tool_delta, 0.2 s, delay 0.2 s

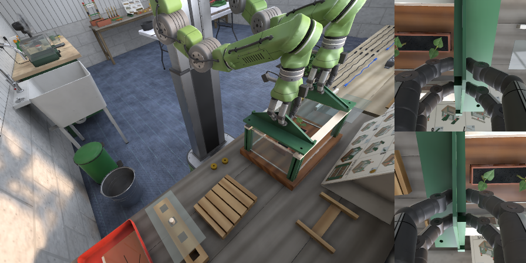R 214 423 467, -1 100 -1, 79 1 61, 8, tips 18 -12 146, 18 12 146, -18 11 146, -18 -12 145. L 387 415 601, 1 100 0, 80 -1 60, 8, tips 18 11 146, 18 -13 146, -18 -13 146, -18 11 146. Base. Camera 661, -11 68 73, 99 17 0

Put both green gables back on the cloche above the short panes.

R500500514500500500492t500521489i500470483m500470483r500529484 L500500514500500500492t500479488i500531483m500533481r500469482 B500500500
